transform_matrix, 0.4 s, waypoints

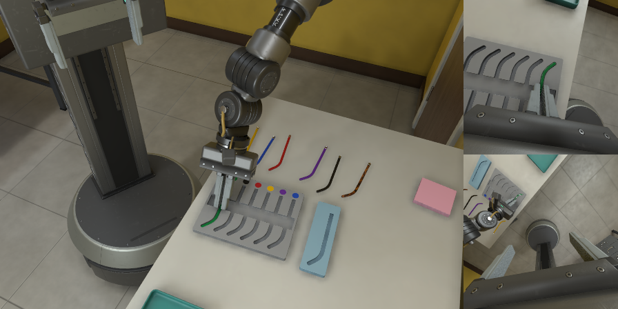R 451 -72 1187, 0 0 -100, 0 -100 0, 110. L 568 66 821, 30 -40 -87, -80 -61 0, 6. Camera 1006 -189 1514, -57 37 -73, 54 84 0
right matrix: 1.000 0.001 0.000 0.451 0.001 -1.000 0.000 -0.072 0.000 0.000 -1.000 1.187; gripper: 0.110
left matrix: 0.524 -0.795 0.305 0.568 -0.690 -0.607 -0.396 0.066 0.499 -0.003 -0.866 0.821; gripper: 0.006

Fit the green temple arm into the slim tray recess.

left matrix: 0.524 -0.795 0.305 0.568 -0.690 -0.607 -0.395 0.067 0.499 -0.003 -0.866 0.821; gripper: 0.005
